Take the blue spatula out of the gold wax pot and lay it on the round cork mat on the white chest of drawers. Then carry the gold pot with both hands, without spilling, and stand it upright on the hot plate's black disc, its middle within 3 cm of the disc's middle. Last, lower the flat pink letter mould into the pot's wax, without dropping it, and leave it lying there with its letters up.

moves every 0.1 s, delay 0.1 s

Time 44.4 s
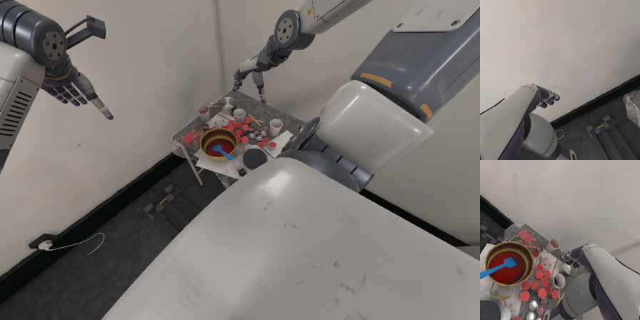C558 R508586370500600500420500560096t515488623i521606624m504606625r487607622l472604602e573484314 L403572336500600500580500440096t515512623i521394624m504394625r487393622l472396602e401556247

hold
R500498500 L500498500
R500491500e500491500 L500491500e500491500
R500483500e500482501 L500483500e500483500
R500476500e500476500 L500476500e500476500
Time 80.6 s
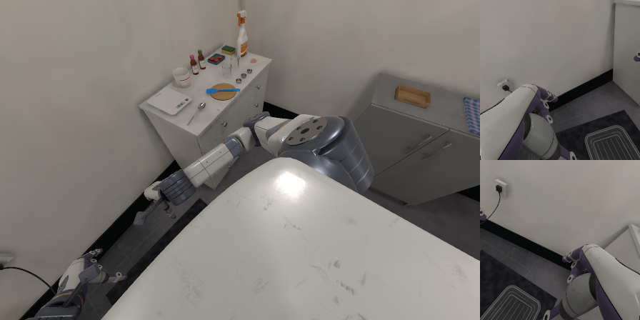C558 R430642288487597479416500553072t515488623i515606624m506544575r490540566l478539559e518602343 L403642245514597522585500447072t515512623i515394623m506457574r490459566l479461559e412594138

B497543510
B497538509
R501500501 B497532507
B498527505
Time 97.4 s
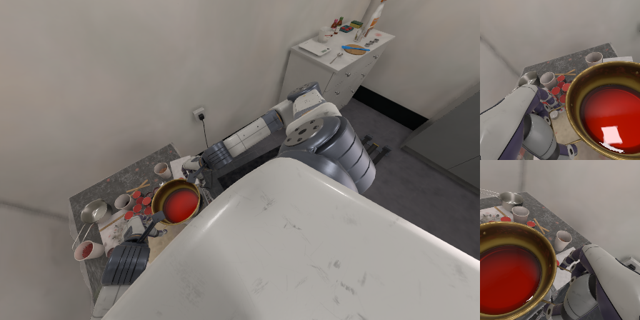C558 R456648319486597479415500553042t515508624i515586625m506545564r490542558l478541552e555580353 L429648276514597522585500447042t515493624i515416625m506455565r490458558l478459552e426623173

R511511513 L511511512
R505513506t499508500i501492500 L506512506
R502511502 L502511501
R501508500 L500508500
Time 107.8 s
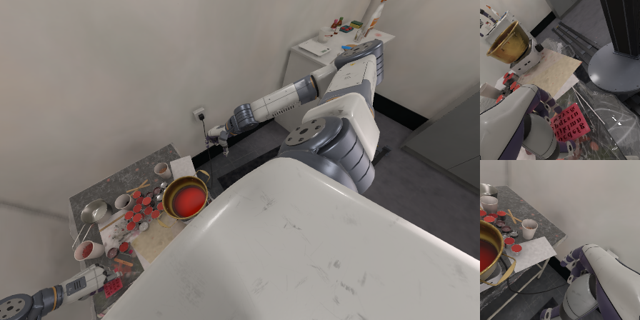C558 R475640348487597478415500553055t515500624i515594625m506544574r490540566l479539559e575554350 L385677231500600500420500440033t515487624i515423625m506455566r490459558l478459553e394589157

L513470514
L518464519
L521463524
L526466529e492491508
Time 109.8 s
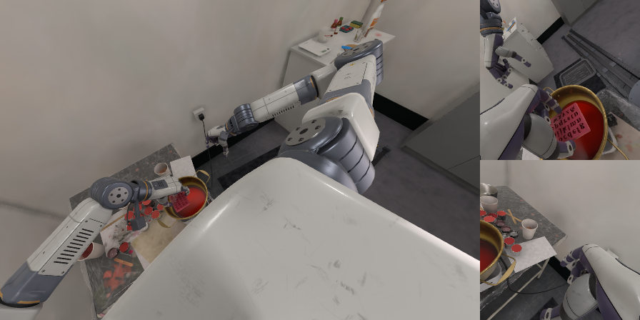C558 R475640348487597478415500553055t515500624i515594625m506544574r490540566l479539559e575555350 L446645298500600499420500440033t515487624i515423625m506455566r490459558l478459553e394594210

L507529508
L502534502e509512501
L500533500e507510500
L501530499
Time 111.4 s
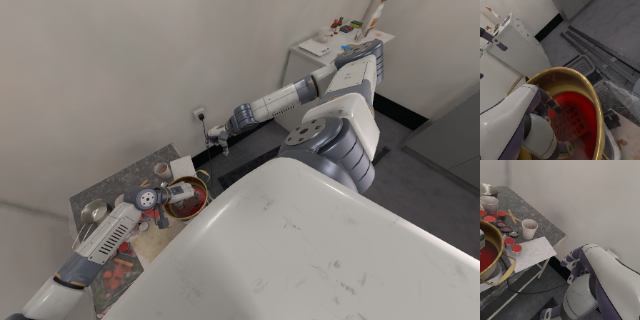C558 R475640348487597478415500553055t515500624i515594625m506544574r490540566l479539559e575555350 L448667300500600500420500440033t515487624i515424626m506456566r490459559l478459553e402603212

Lt500504500i500491500m500500506r500501503l500501503
Lt500505500i500490500m500500506r500500502
Lt500504500i500492499r500500502l500500502
L500500500r500500502l500500502
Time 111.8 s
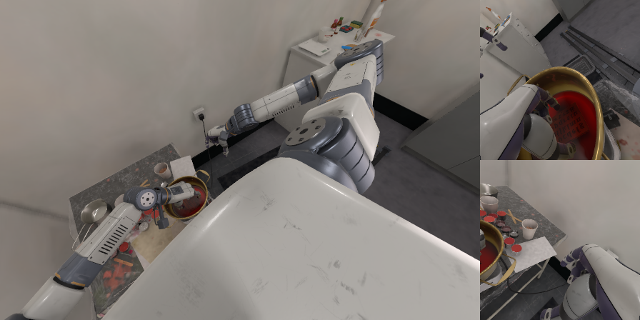C558 R475640348487597478415500553055t515500624i515594625m506544574r490540566l479539559e575555350 L448667300500600500420500440042t515492624i515414625m506456574r490459563l478460556e402603212

Li500499500r500500502
Li500501500r500500502
Li500502500l501500501
L500499500i500502500
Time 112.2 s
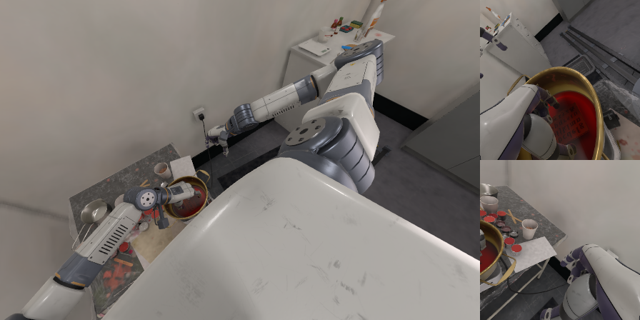C558 R475639348487597478415500553055t515500624i515594625m506544574r490540566l479539559e575555350 L448667300500600500420500440043t515493624i515413625m506456574r490459565l478460558e402603212

Lr500501501
L500499500l500501501
L500495500
L500490500
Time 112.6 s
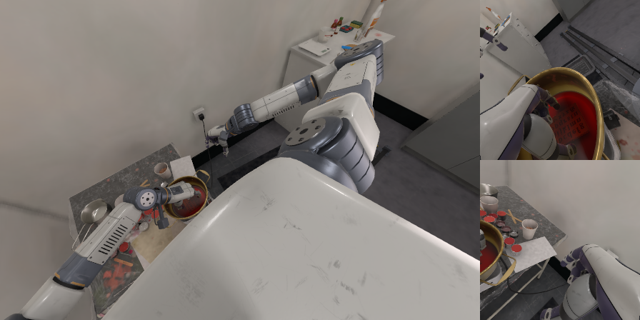C558 R475639348487597478415500553055t515500624i515594625m506544574r490540566l479539559e575555350 L448666300500600500420500440042t515493624i515414625m506456574r490460566l478461559e401602212

L500480500
L500472500
L500463500
L500460500
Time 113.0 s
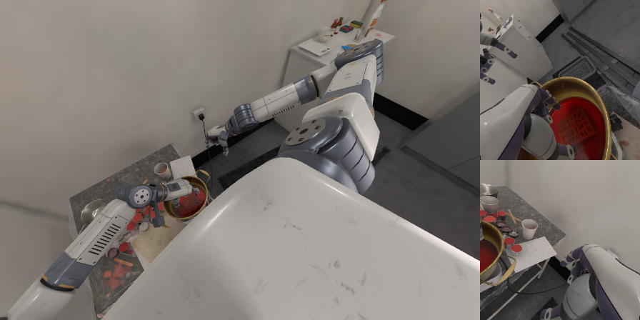C558 R475640348487597478415500553055t515500624i515594625m506544574r490540566l479539559e575554350 L448655300500600500420500440042t515493624i515414625m506456574r490460566l478461559e398598212

L497460497
L494464492
L487470483
L480477474e483484474
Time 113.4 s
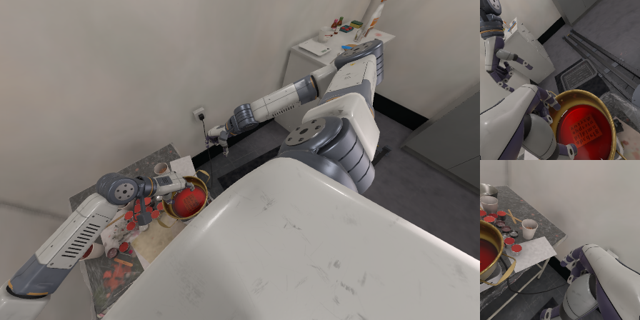C558 R475640348486597478415500553055t515500624i515594625m506544574r490540566l479539559e575554350 L445639296500600500420500440042t515493624i515414625m506456574r490460566l478461559e393592209

L474484465
L471487461
L472490462
L476491467
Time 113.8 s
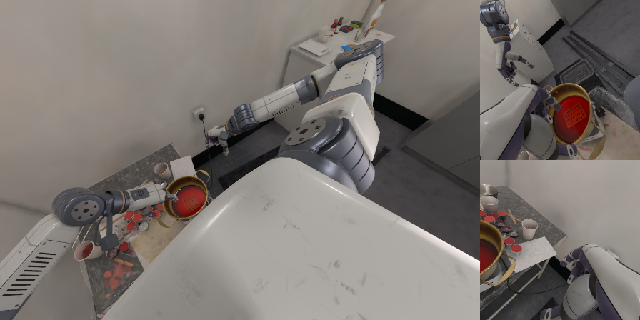C558 R475639348486597478415500553055t515500624i515594625m506544574r490540566l479539559e575554350 L434633281500600500420500440042t515493624i515414625m506456574r490460566l478461559e387587192

L482494477
L489497486
L495498494
hold
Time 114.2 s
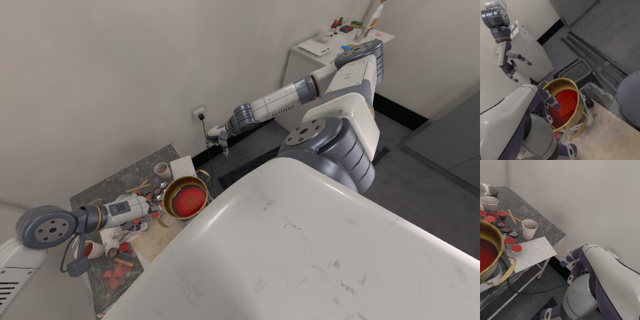C558 R475640348487597478415500553055t515500624i515594625m506544574r490540566l479539559e575554350 L428631274500600500420500440042t515493624i515414625m506456574r490460566l478461559e386584184

hold
hold
hold
hold
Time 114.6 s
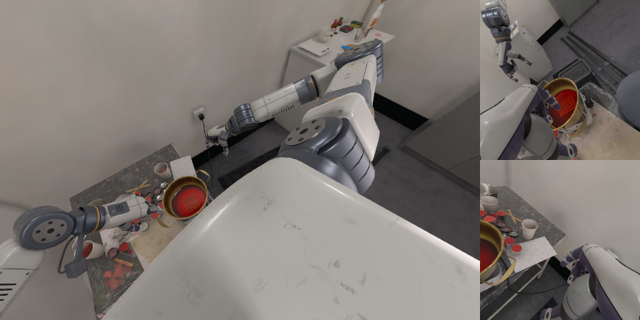C558 R475640348487597478415500553055t515500624i515594625m506544574r490540566l479539559e575555350 L428631274500600500420500440042t515493624i515414625m506456574r490460566l478461559e385584184

hold
hold
hold
hold
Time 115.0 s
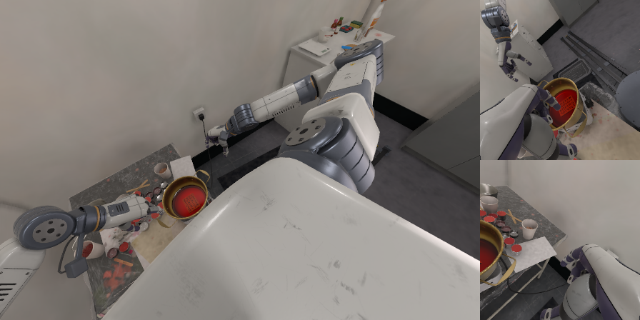C558 R475640348487597478415500553055t515500624i515594625m506544574r490540566l479539559e575555350 L428631274500600500420500440042t515493624i515414625m506456574r490460566l478461559e385584184

hold
hold
hold
hold
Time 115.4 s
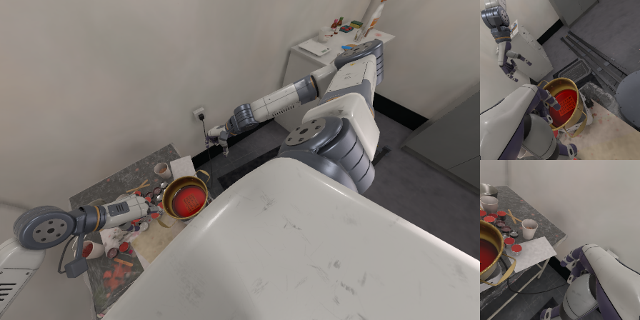C558 R475640348487597478415500553055t515500624i515594625m506544574r490540566l479539559e575555350 L428631274500600500420500440042t515493624i515414625m506456574r490460566l478461559e385584184

hold
hold
hold
hold
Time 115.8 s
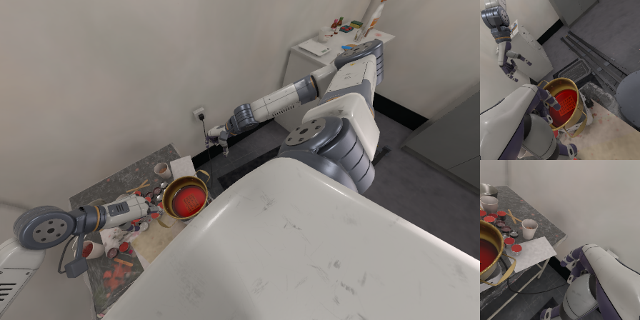C558 R475640348487597478415500553055t515500624i515594625m506544574r490540566l479539559e575555350 L428631274500600500420500440042t515493624i515414625m506456574r490460566l478461559e385584184

done
